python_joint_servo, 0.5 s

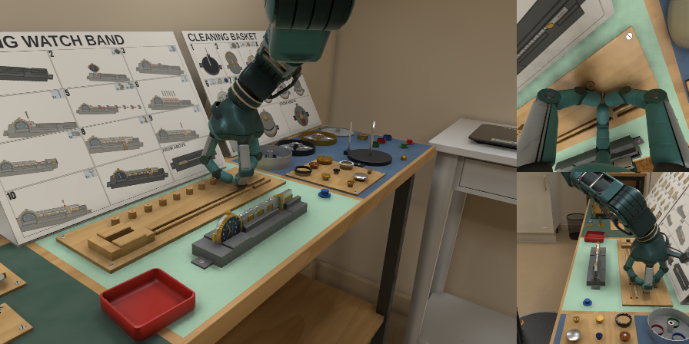R joints 71 44 32 41 -71 92, 317 -472 5, 0 0 -100, -100 -9 0, 8, tips 0 -13 137, 11 6 136, -11 6 136. Torso joints 779. Base. Camera 88 206 295, 25 -90 -35, -96 -28 3
arm.servo_j([1.236, 0.769, 0.560, 0.723, -1.234, 1.600])
arm.gripper.move(0.008)
arm.move_thumb(0.000, -0.013, 0.137)
arm.move_index(0.011, 0.006, 0.136)
arm.move_middle(-0.011, 0.006, 0.136)
torso.move(0.779)
base.move(0.000, 0.000, 0.000)

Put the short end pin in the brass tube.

arm.servo_j([1.236, 0.784, 0.517, 0.730, -1.212, 1.579])
arm.gripper.move(0.000)
arm.move_thumb(0.000, -0.008, 0.137)
arm.move_index(0.007, 0.004, 0.136)
arm.move_middle(-0.007, 0.004, 0.136)
